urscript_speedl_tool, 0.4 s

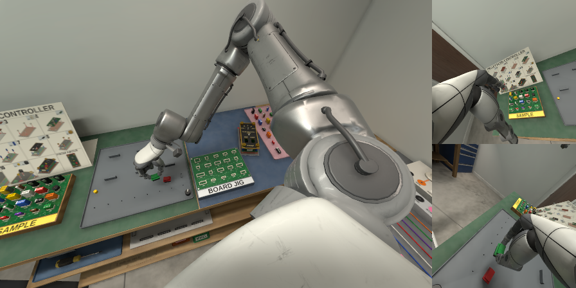R -235 532 313, 0 100 -2, -92 -1 -39, 11, tips 16 32 134, 16 69 135, 7 49 68, -11 47 60. L -598 225 108, 0 100 0, 63 0 -77, 104, tips 9 10 133, 25 -112 135, 6 -113 135, -11 -113 131. Base. Head -39 48. Camera 642, 0 75 66, 100 0 0

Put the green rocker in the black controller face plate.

speedl(in_tool([-0.113, -0.195, -0.003, 0.02, 0.06, 0.81]), a=5) # right
rq_move(255) # right
set_thumb([0.000, 0.000, 0.000]) # right
set_index([0.000, 0.000, 0.000]) # right
set_middle([0.000, 0.000, 0.000]) # right
set_ring([0.000, 0.000, 0.000]) # right
speedl(in_tool([0.002, -0.001, 0.000, 0.00, 0.00, 0.00]), a=5) # left
rq_move(0) # left
set_thumb([0.000, 0.000, 0.000]) # left
set_index([0.000, 0.000, 0.000]) # left
set_middle([0.000, 0.000, 0.000]) # left
set_ring([0.000, 0.000, 0.000]) # left
set_base([0.000, 0.000, 0.000])
set_head([0.00, 0.00])
